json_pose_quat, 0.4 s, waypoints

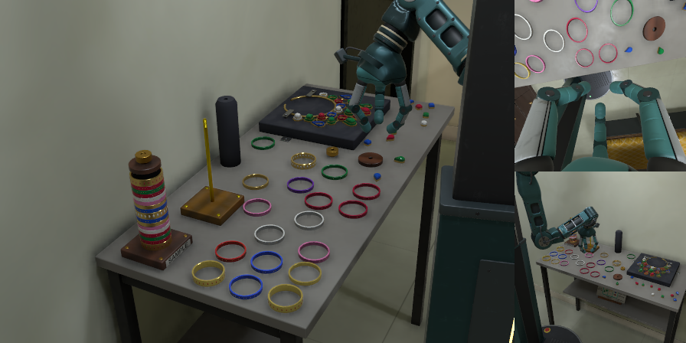R 244 237 188, 0 0 -100, 58 -81 0, 36, tips 0 -26 152, 23 13 153, -23 13 152. Base. Camera -921 140 739, 83 25 -49, 26 -96 -5
{"arm": {"position": [0.244, 0.237, 0.188], "rotation": [0.000, 0.952, 0.307, 0.001], "gripper": 0.036, "thumb": [0.000, -0.026, 0.152], "index": [0.023, 0.013, 0.153], "middle": [-0.023, 0.013, 0.152]}, "base": [0.000, 0.000, 0.000]}

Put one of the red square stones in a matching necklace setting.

{"arm": {"position": [0.245, 0.238, 0.188], "index": [0.022, 0.013, 0.153], "middle": [-0.022, 0.013, 0.152]}, "base": [-0.019, 0.001, -0.088]}
